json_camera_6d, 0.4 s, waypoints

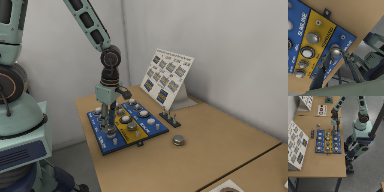R -145 114 698, -13 88 46, -32 40 -86, 43. Base. Camera 435, -6 -91 -40
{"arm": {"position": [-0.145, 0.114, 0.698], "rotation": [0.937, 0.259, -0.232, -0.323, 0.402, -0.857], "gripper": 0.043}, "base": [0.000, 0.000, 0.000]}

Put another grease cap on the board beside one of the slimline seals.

{"arm": {"position": [-0.145, 0.118, 0.699], "rotation": [0.937, 0.259, -0.235, -0.326, 0.404, -0.855], "gripper": 0.034}, "base": [0.000, 0.000, 0.000]}
